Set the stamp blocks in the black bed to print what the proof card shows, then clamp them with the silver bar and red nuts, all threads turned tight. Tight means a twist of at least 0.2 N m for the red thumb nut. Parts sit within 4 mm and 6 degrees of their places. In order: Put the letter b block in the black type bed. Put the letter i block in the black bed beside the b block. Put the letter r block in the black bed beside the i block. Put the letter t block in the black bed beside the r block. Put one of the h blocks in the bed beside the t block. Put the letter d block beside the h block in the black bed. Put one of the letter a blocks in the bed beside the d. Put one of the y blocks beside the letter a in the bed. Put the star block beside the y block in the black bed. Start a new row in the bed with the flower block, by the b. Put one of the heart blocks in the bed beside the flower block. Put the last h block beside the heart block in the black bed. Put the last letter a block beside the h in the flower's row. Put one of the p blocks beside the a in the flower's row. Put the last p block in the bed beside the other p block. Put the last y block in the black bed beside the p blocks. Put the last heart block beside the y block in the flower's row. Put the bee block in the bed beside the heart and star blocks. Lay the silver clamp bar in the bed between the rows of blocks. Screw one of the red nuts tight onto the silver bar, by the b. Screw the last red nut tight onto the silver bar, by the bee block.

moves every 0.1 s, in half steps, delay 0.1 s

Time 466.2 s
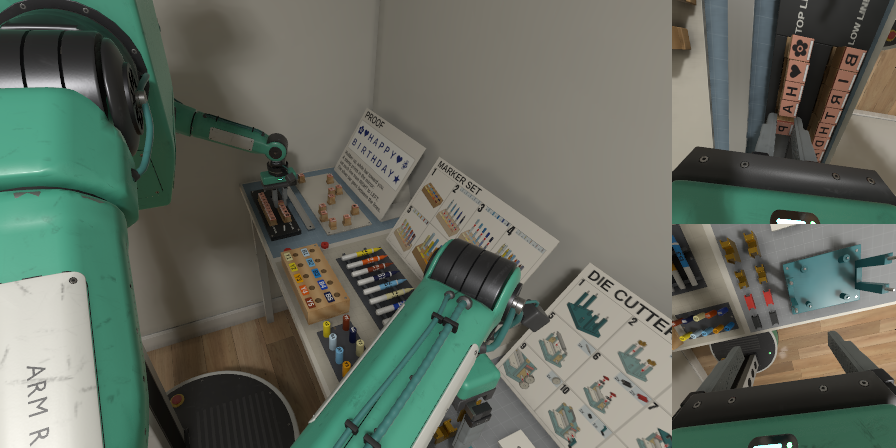C536 R534620313500600499535499406110e471576245 L452680522499600501408499460019e366592512

hold
hold
hold
L498482502
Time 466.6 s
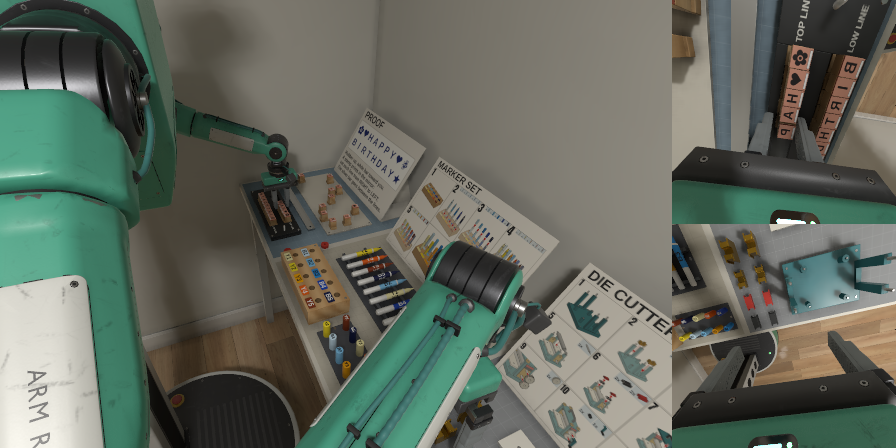C536 R534620313500600499534499406110e471576245 L453680521500600500408500461029e366592511

L498454500500500500496
L509452507
L529474517
L561486536
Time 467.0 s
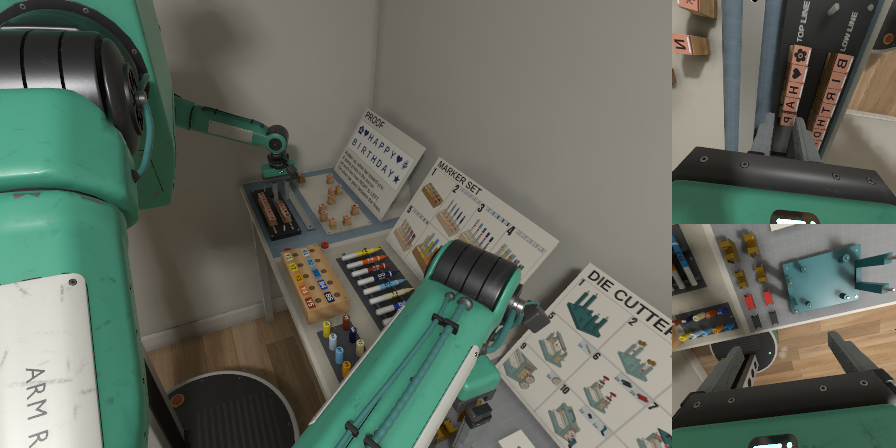C536 R534620313500600499535499406110e471576245 L455672522500600500408501461025e366589514

L596488553
L615490564500502500500
L618494569
L617500567
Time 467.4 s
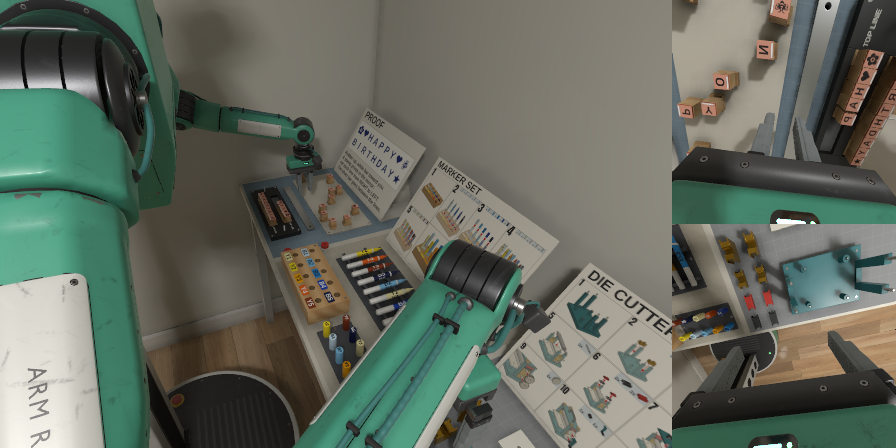C536 R534620313500600499535499406110e471576245 L476671534500600499408500461025e384594515

L617504567
L597506555502502498500
L567506538
L534504521
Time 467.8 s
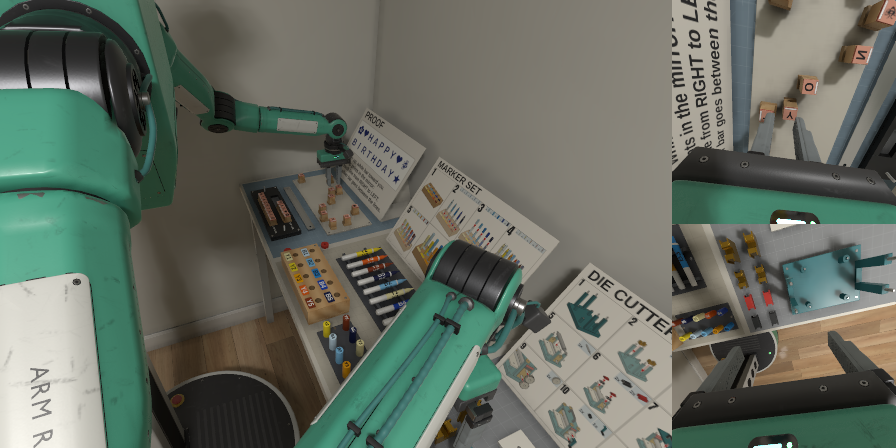C536 R534620313500600499535499406110e471576245 L501672548500600499407499462025e417594513

L509502507
hold
hold
hold
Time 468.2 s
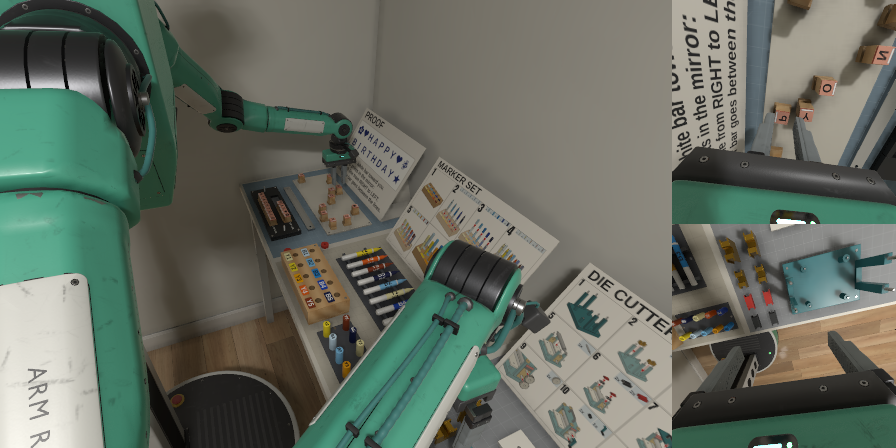C536 R534620313500600499535499406110e471575245 L502673549500600500407500462025e419594512

L502504502
L504510502
L502510500
L498508500
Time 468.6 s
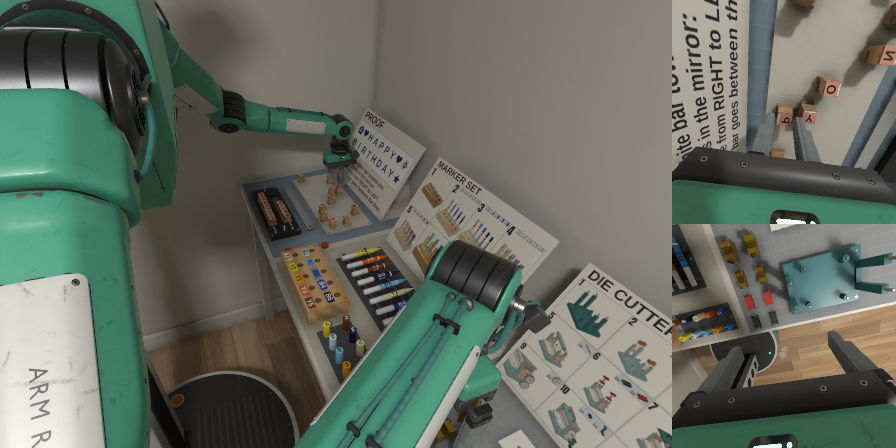C536 R534620313500600499535499406110e471576245 L503674549500600500407500462025e421594512

L498508500
L498510500
L498514500
L498516500
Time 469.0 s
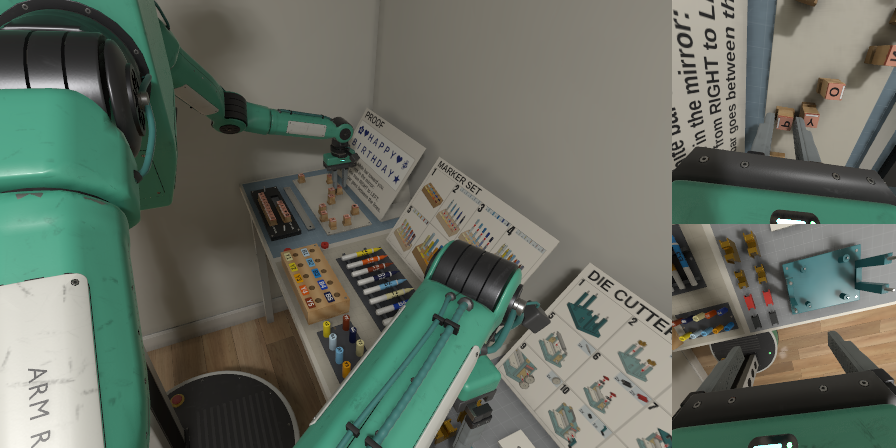C536 R534620313500600499535499406110e471576245 L503677549500600500407500462025e422595511

L498514500
L498510500
hold
L498500500500500500475
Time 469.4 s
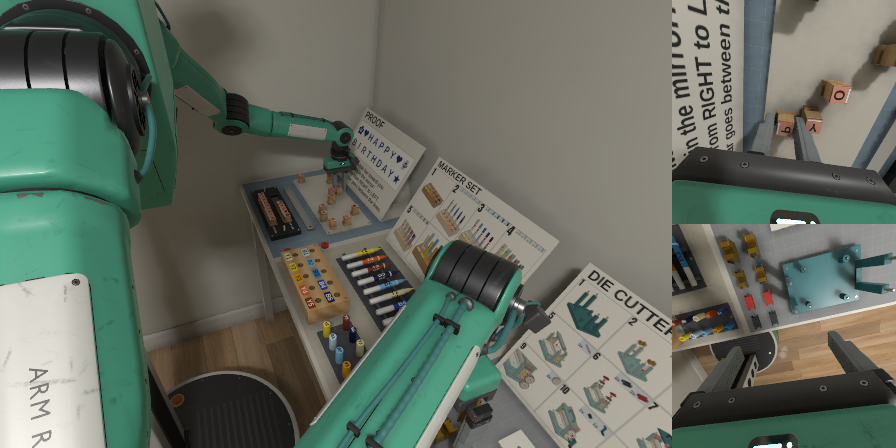C536 R534620313500600499535499406110e471576245 L503680549500600500407500462025e423595510

hold
hold
hold
L498496498
L498482498
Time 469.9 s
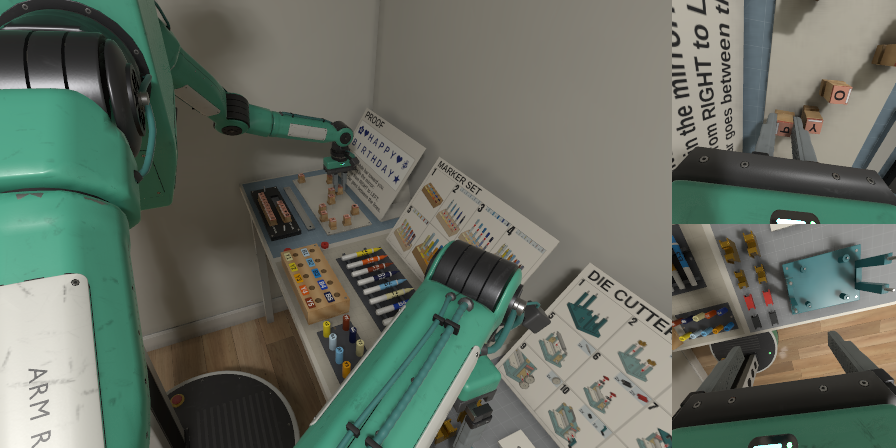C536 R534620313500600499535499406110e471576245 L503680549500600500407500462019e424595510

L496466500
L496452500
L496450498500498500500
L488466495500482500500
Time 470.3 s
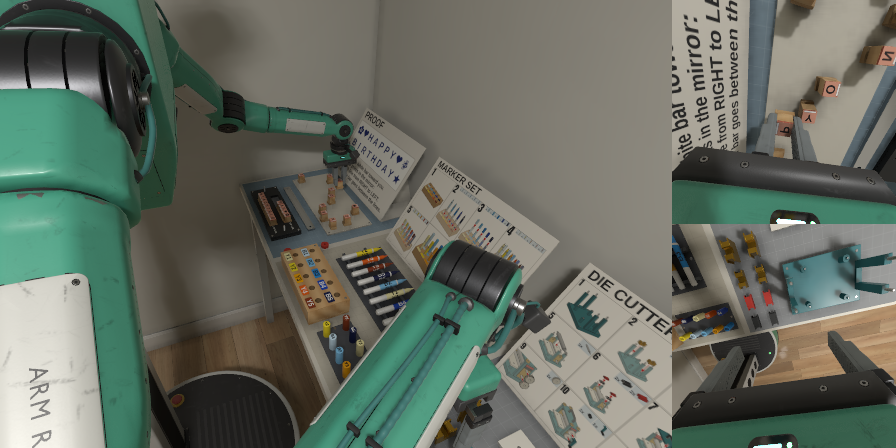C536 R534620313500600499535499406110e471576245 L503672549500600500407500462019e420594512

L475486490500462500500
L457494484500434500500
L444494479500408500500e443530481
L436494476500396500500
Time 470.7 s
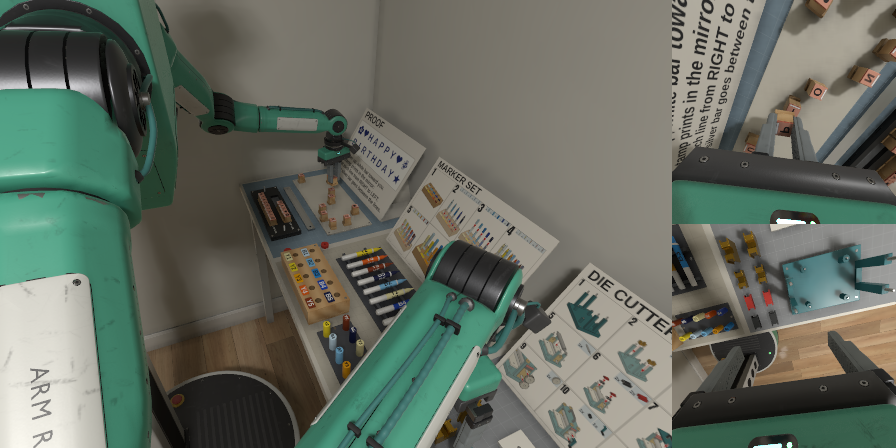C536 R534620313500600499535499406110e471576245 L496669546500600500429501429019e412596513

L436494474500394500500
L438496474500394500500
L438498474500394500500
L438498476500394500500
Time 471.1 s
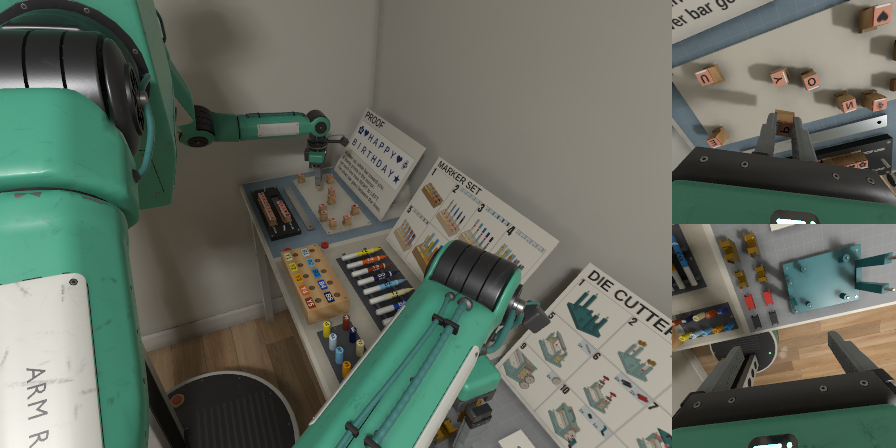C536 R534620313500600499535499406110e471575245 L483668541501600501502501400019e398603506

L438498476498394500500e457538442
L438498476500396500500e464540435
L436500476500394502500e468540427
L438502476500394500500
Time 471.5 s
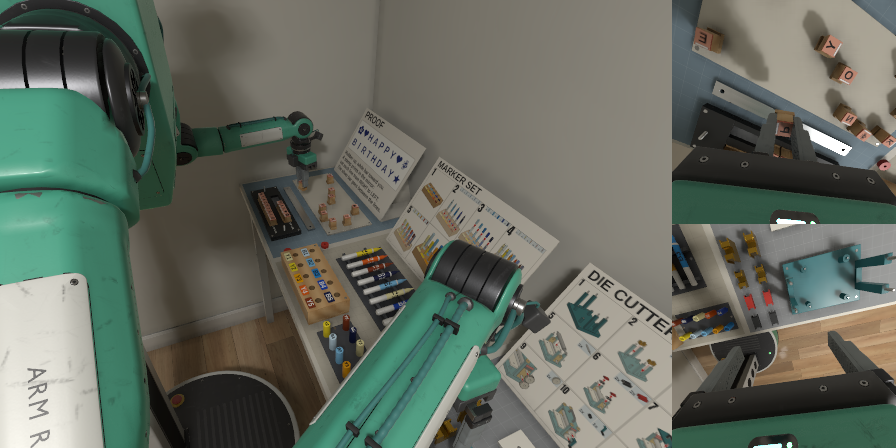C536 R534620313500600499535499406110e471576245 L467668535500600500581500441019e385613490

L438504476500394500500
L438504478500394500500
L442504479500398500500
L453504482500422502500
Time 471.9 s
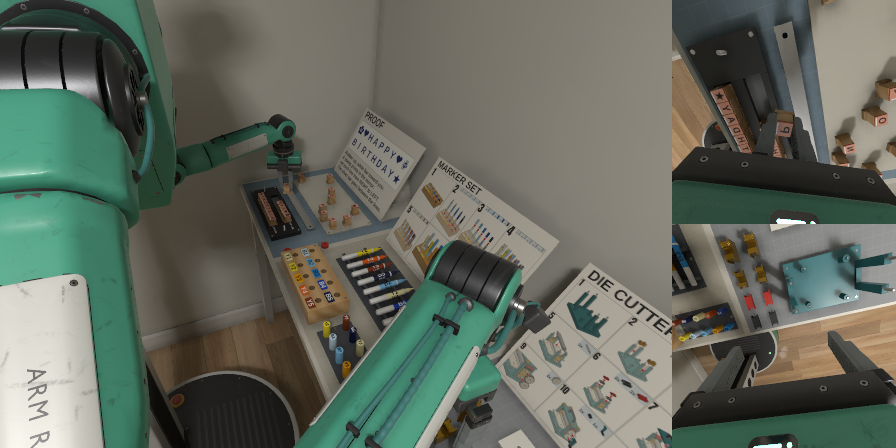C536 R534620313500600499535499406110e471576245 L453669530501600500598499517019e382621470

L469504489500450502500
L486500497500476500500
L496500500
hold
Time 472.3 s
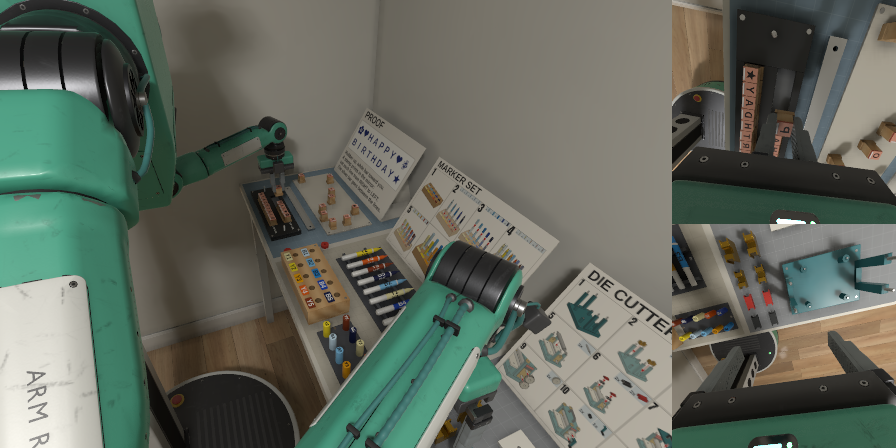C536 R534620313500600499535499406110e471576245 L449669528500600500592500540019e382622464

hold
L497506492
L493516485
L495528490
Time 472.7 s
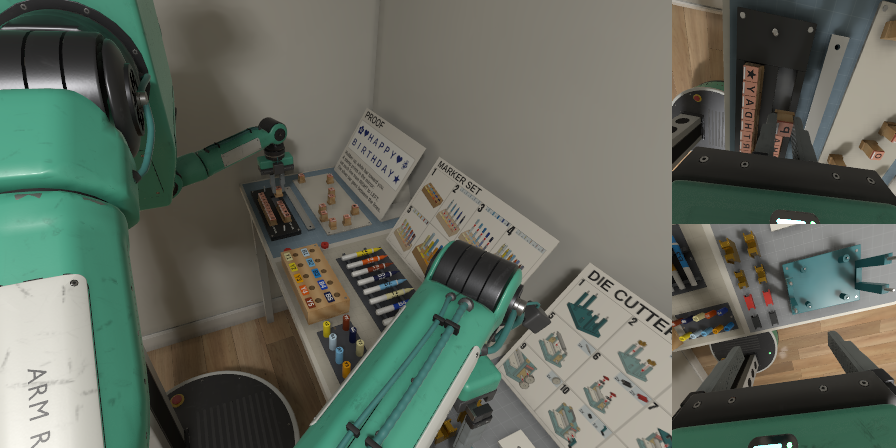C536 R534620313500600499535499406110e471576245 L449671527500600500592500540019e382622464

L498536498
L498534500
L498528502
L498520502
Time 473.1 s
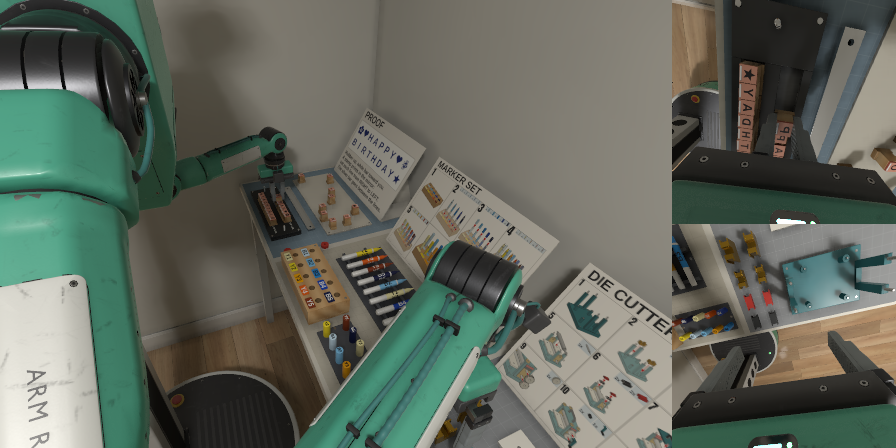C536 R534620313500600499535499406110e471576245 L449679526500600500592500539019e382623462

L498512500
L503504492
L505500488
L503498492
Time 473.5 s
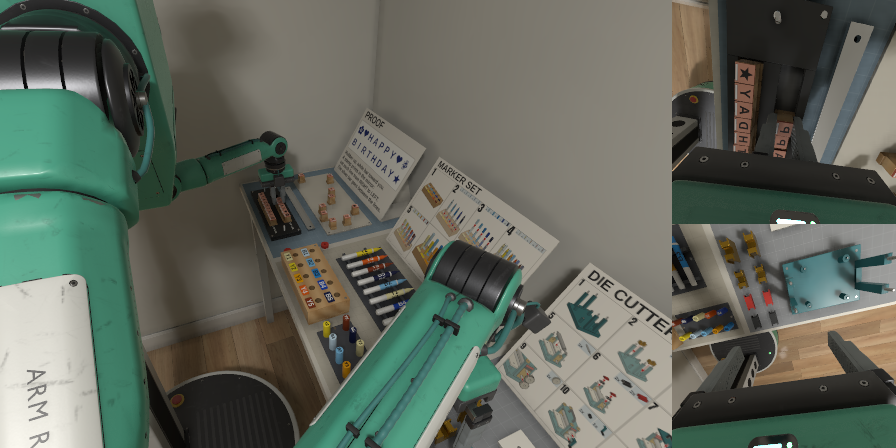C536 R534620313500600499535499406110e471576245 L449680525500600500592500539019e382623461

hold
hold
L500500498500500500510
hold
hold
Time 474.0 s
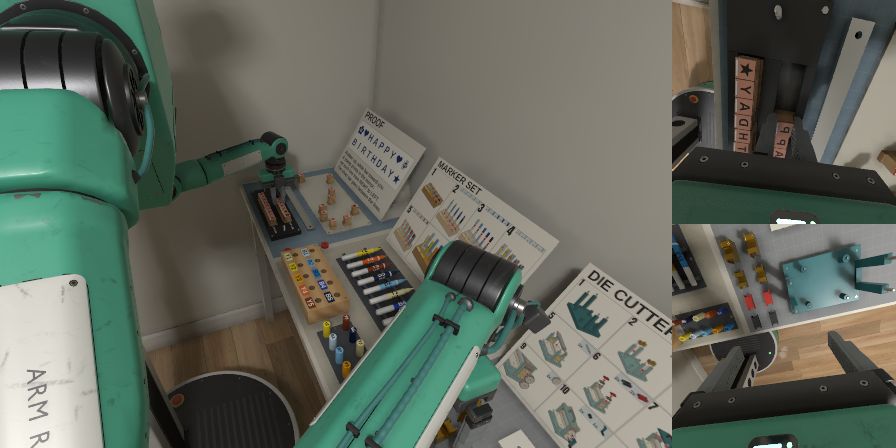C536 R534620313500600499535499406110e471576245 L449680525499600500592501540019e382623460

hold
hold
hold
L498494502
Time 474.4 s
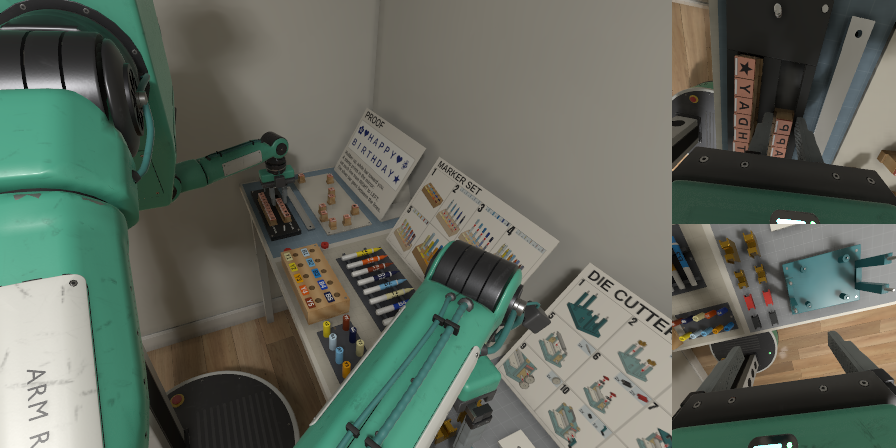C536 R534620313500600499535499406110e471576245 L450680524499600500592500539029e383623460

L498470502
L500448502500502500503
L513458507500518500500
L537480515500538500500
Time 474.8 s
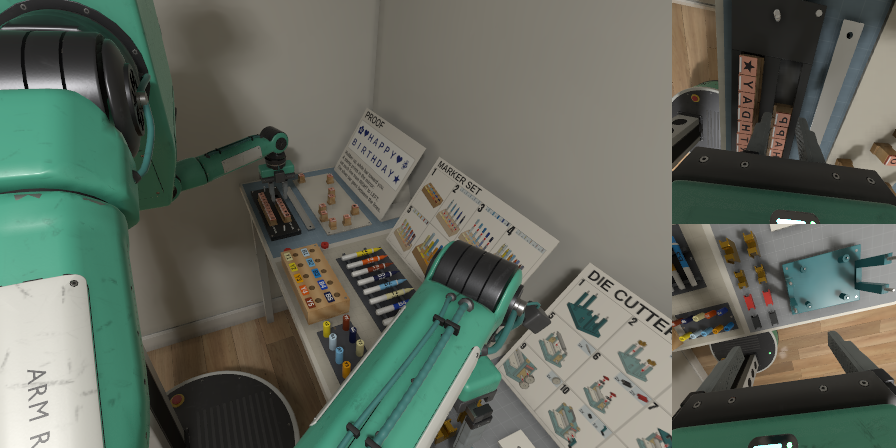C536 R534620313500600499535499406110e471576245 L450674525500600500592500539032e382623461

L568488530500566500500
L595488543500592500500
L604494545500604500500
L604500545498606500500
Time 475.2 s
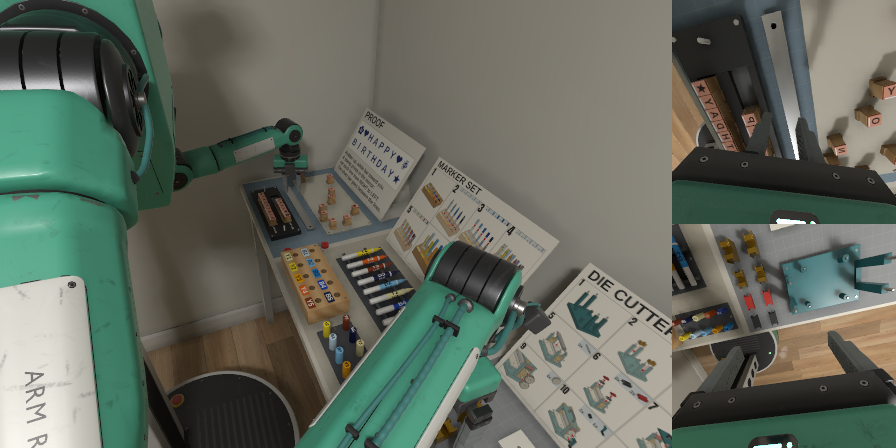C536 R534620313500600499535499406110e471576245 L468671532500600501598501481032e392617483

L606504546498606500500
L600506545500600500500
L577506535500578498500
L550506523500550498500
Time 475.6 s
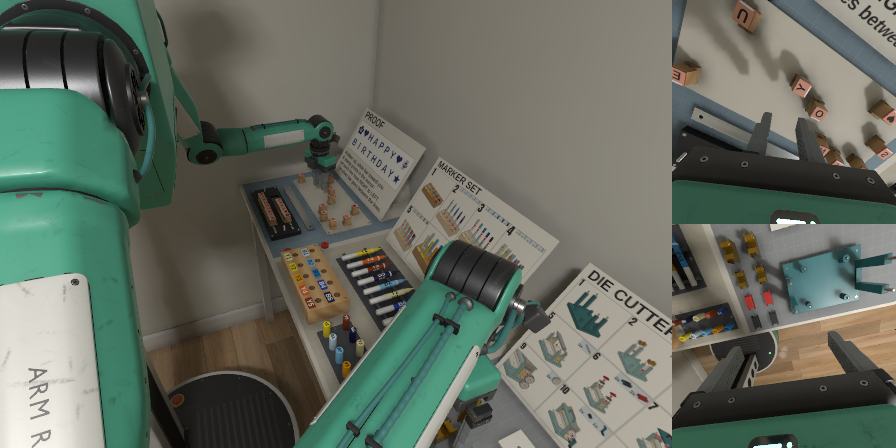C536 R534620313500600499535499406110e471576245 L488672541499600500564501423032e407609497

L523502510500526498500
L506498503
hold
hold
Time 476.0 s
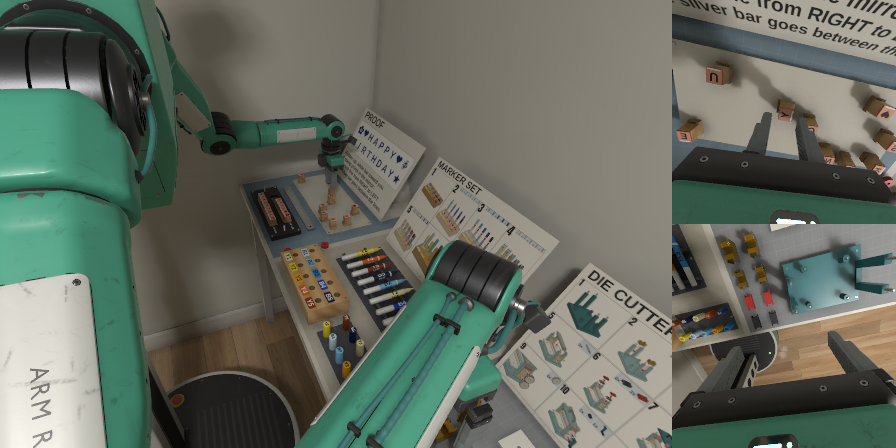C536 R534620313500600499535499406110e471575245 L495673544500600500543500410032e413606500

hold
hold
L498524496
L499546494
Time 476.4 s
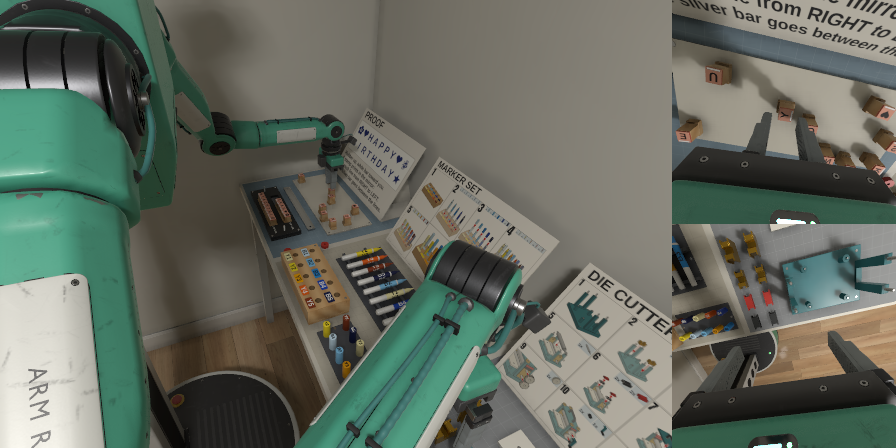C536 R534620313500600499535499406110e471576245 L495673544500600500543500410032e413606500

L498538496
L500516500
hold
L498498500500500500468
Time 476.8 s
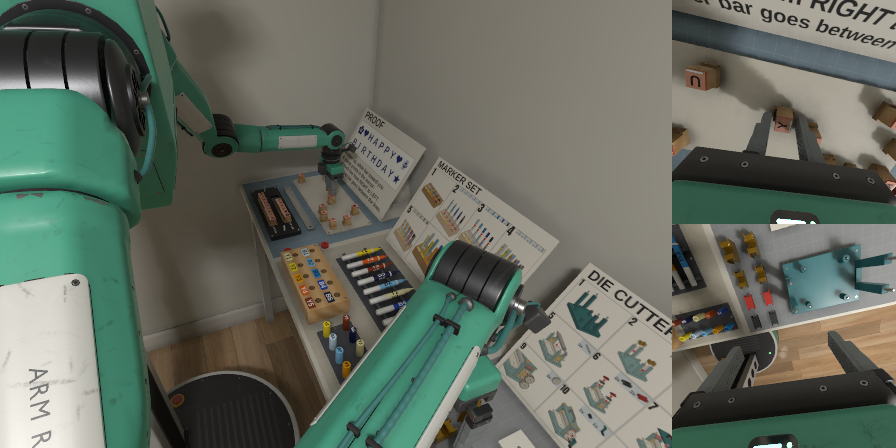C536 R534620313500600499535499406110e471576245 L495680543500600500543500410032e415607498

hold
hold
hold
L498496502
L498482500
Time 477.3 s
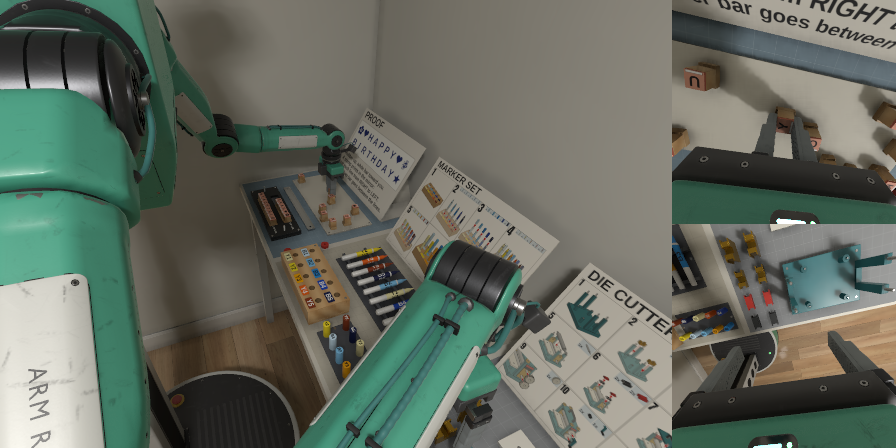C536 R534620313500600499535499406110e471576245 L495680543500600500543500410019e415607499

L498466500
L496454500
L494452497500502500500
L482468494500514500500
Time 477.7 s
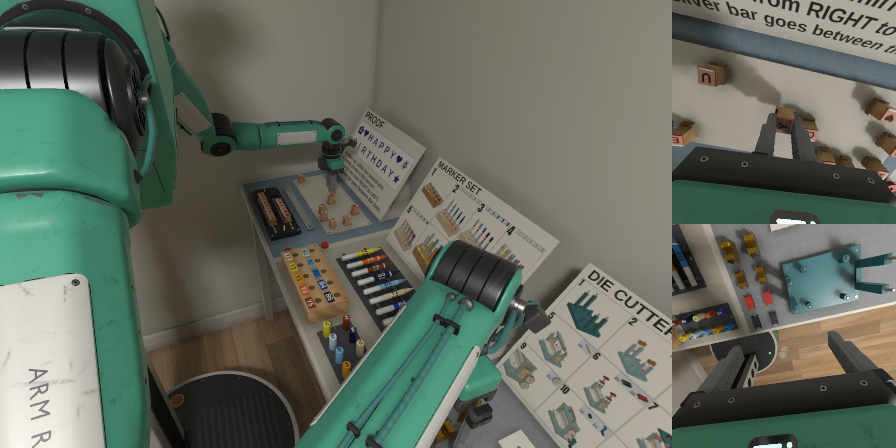C536 R534620313500600499535499406110e471576245 L495674543500600500543500410019e413606500

L467486491498532500500
L439492485498556500500
L416494476498578500500
L406494474498586500500
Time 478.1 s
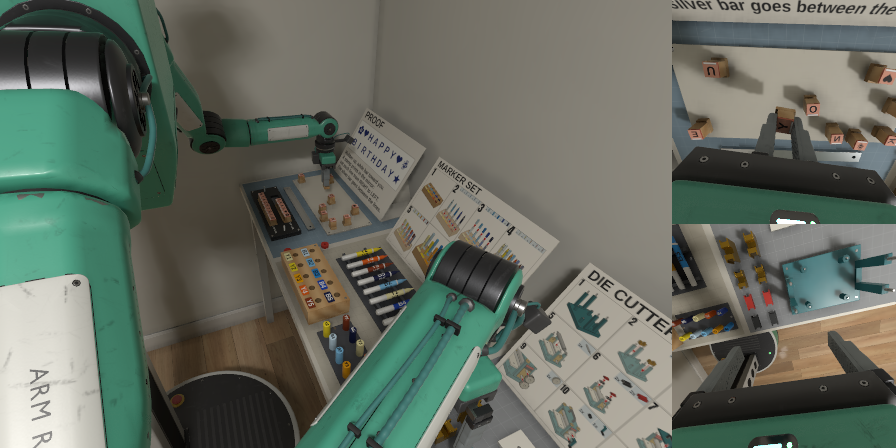C536 R534620313500600499535499406110e471576245 L488669541500600500520500402019e403606503

L406496474498586500500
L406500474498588500500
L408504474498588500500
L408506474498588500500
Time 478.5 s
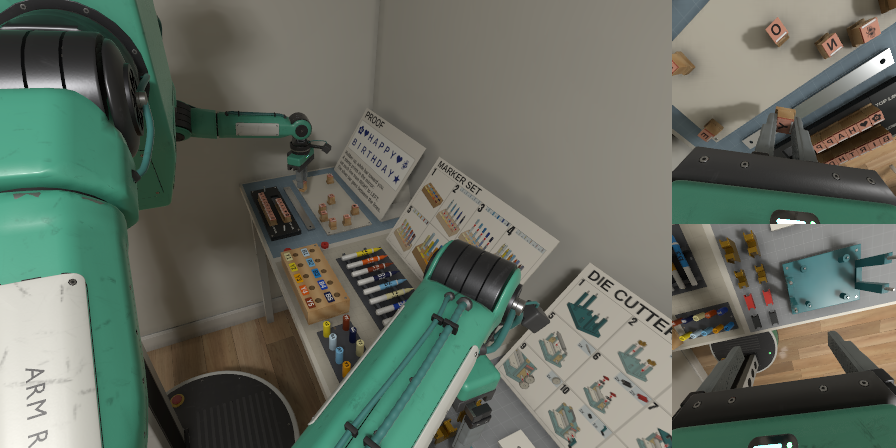C536 R534620313500600499535499406110e471576245 L468668536500600500455500411019e379598510

L410506474498584500500
L430504480498564500500
L455504488498542500500
L478502494500520500500
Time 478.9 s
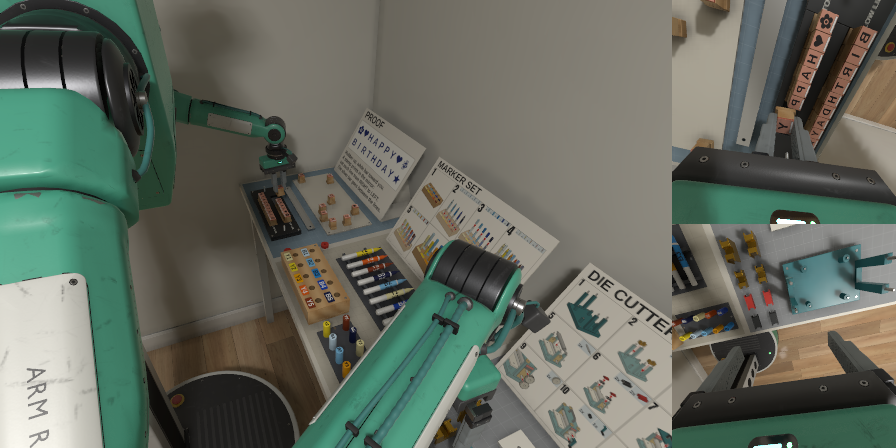C536 R533620313500600499535499406110e471576245 L449670531500600500411500455019e361583517

L492500497
hold
hold
L501502506
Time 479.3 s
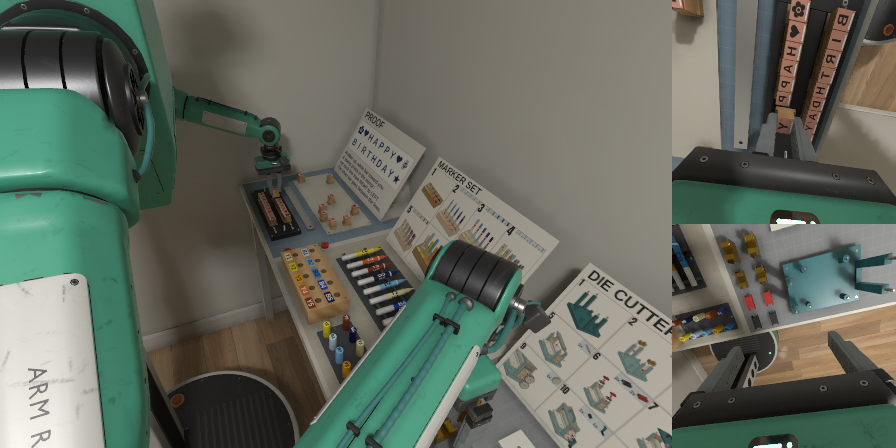C536 R534620313500600499535499406110e471576245 L447670530500600500408500460019e361583517

L505508510
L505520507
L502532502
L500534500
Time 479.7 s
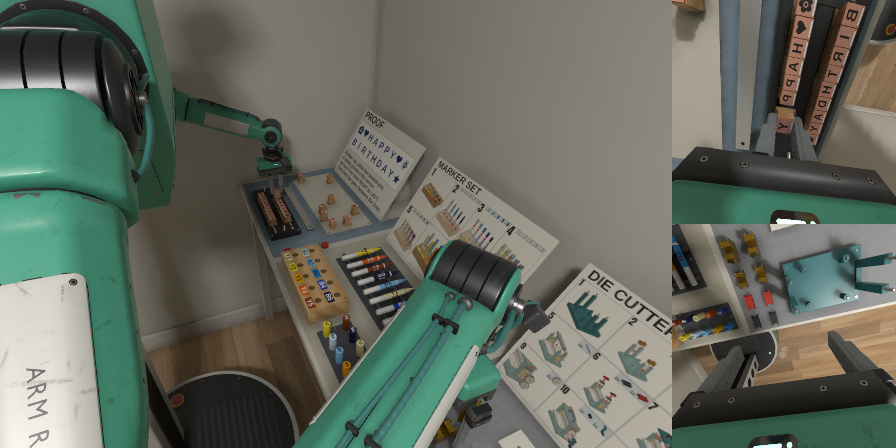C536 R534620313500600499535499406110e471576245 L448674532500600500408500460019e363585516

L498528500
L498518500
L496516500
L498518496
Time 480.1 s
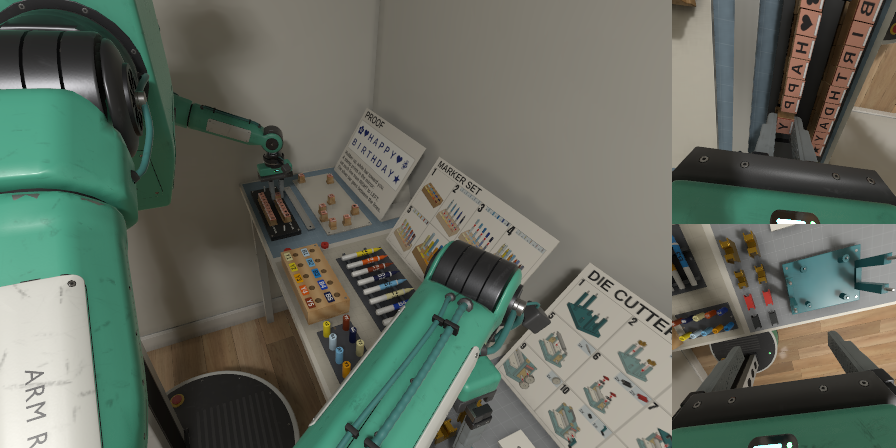C536 R534620312500600499535499406110e471576245 L449678532501600500408501460019e364587515

L501518492
L501514492
hold
L499512494
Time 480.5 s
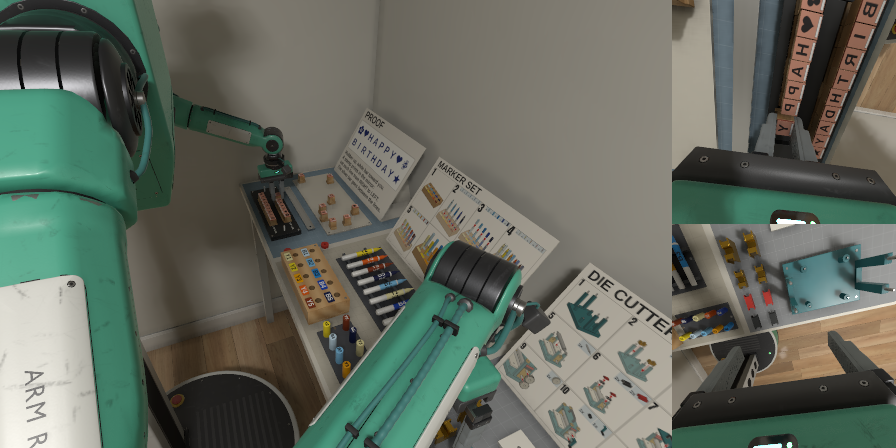C536 R534620313500600499535499406110e471576245 L449678532501600501408501460019e364588514

hold
L499508494
L499496494e498504496
L496482496
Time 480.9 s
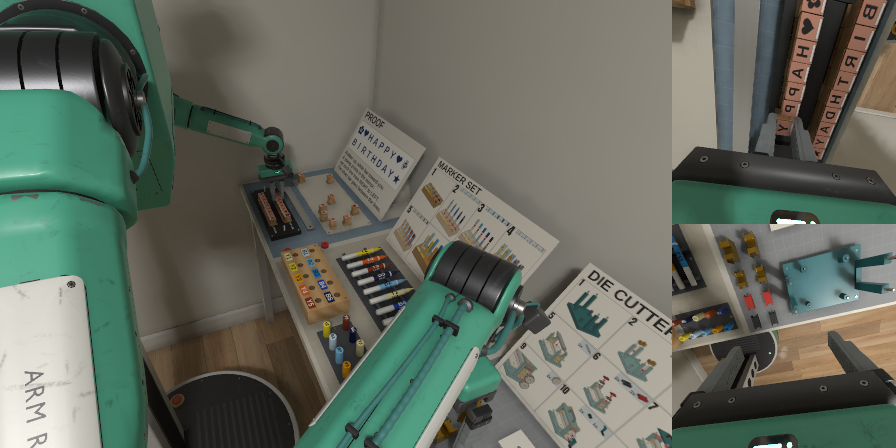C536 R534620313500600499535499406110e471576245 L449678531501600501408501460019e364588514

L498462500
L496454498
L496468498
hold
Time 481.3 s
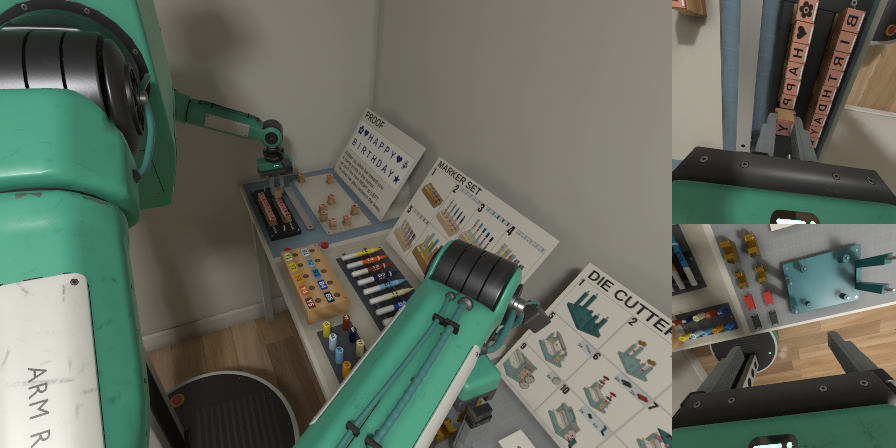C536 R534620313500600499534499406110e471576245 L449671531500600500408501460019e362585516

hold
hold
L496504504
L493510507
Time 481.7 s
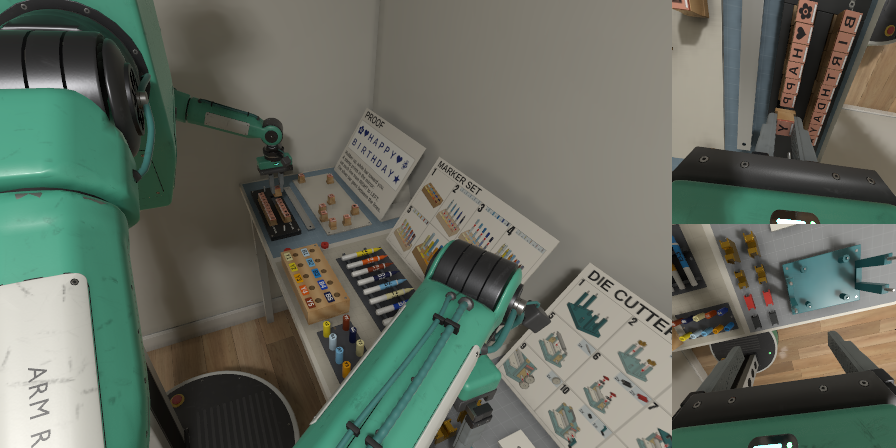C536 R534620313500600499535499406110e471576245 L449671531500600500408500460019e362584516

L495522506
L498532502
L500534500
L500528500
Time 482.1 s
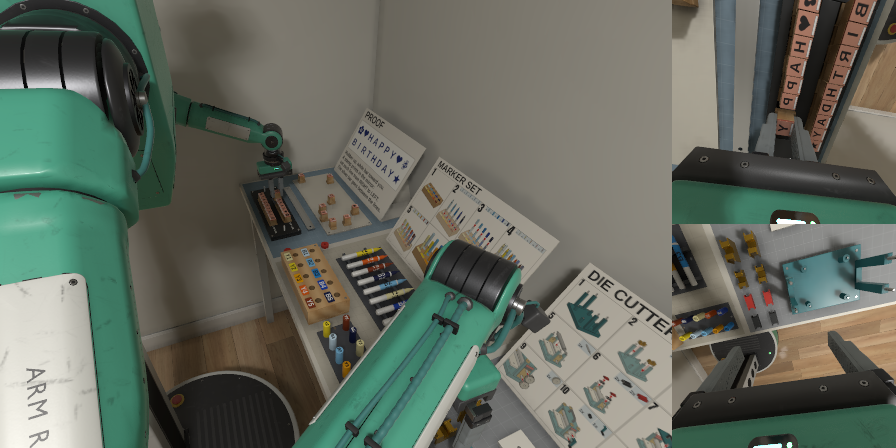C536 R534620313500600499535499406110e471576245 L448677532500600500408500460019e363586515

L498518500
L496516498
L499516494
L501516490
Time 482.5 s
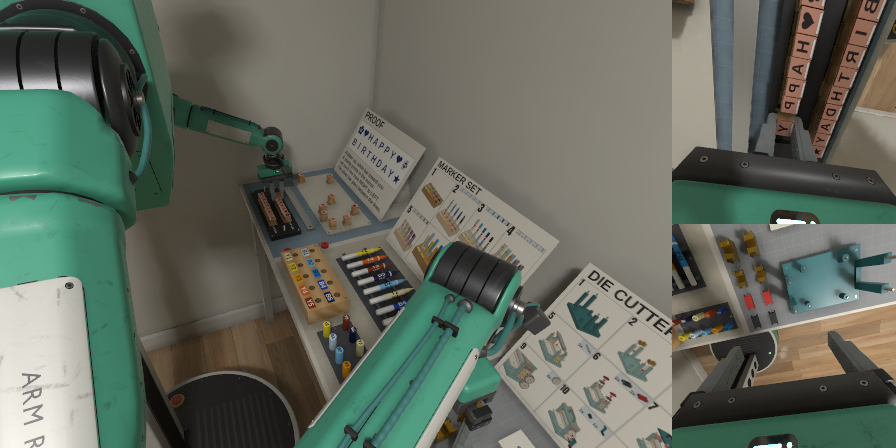C536 R534620312500600499535499406110e471576245 L449679532501600501408501460019e364588514

hold
hold
hold
L497498494
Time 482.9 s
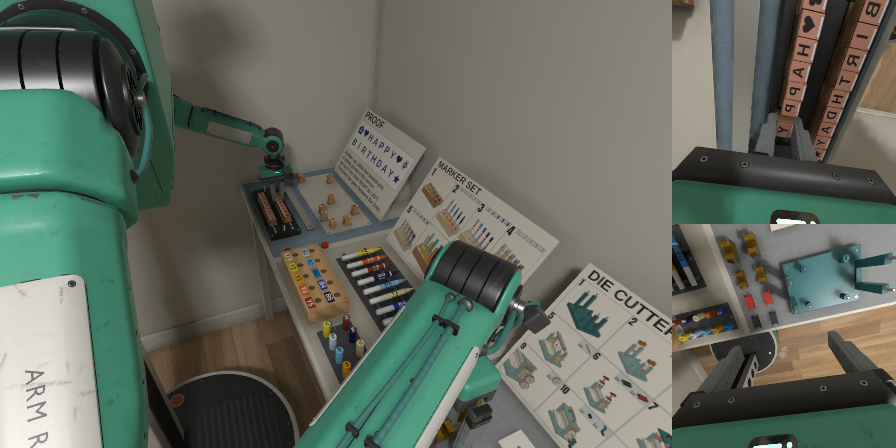C536 R534620313500600499535499406110e471576245 L449679532501600501408501460019e364588514

L497482494
L498462498
L498452500e491482511
L496468500
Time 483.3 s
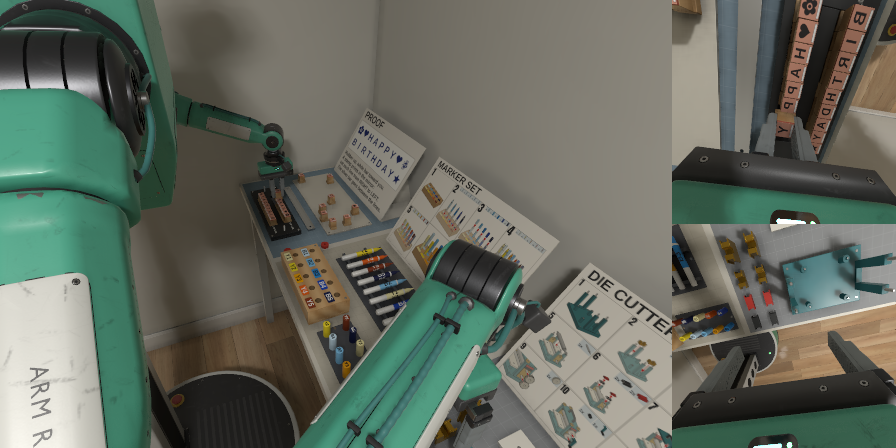C536 R534620313500600499534499406110e471576245 L449674531500600500408500460019e363586515

L498488498
hold
hold
L496504504
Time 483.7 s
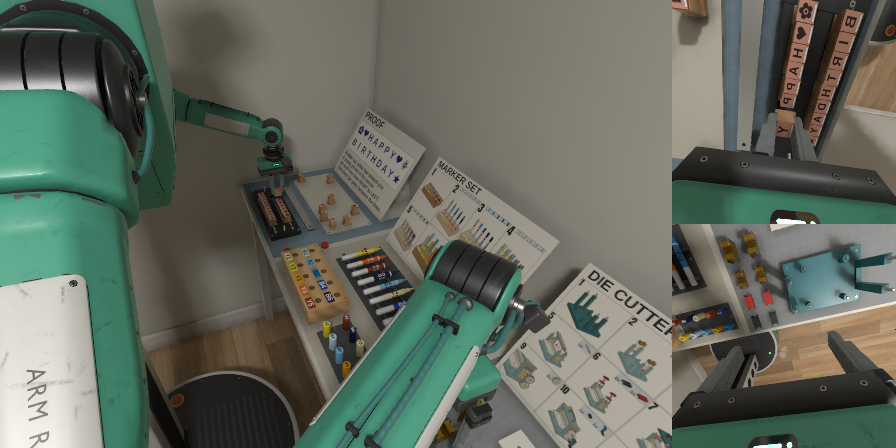C536 R534620313500600499535499406110e471576245 L449671531500600500408500460019e362585516

L493510505
L496522504
L498532500
L498534500
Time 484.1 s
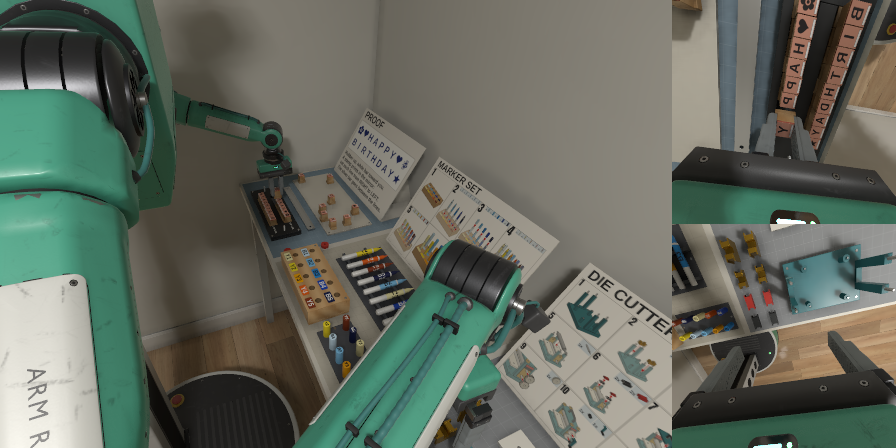C536 R534620313500600499535499406110e471576245 L448676532500600500408500460019e363587515

L500528500
L498518500
L496516498
L499516494
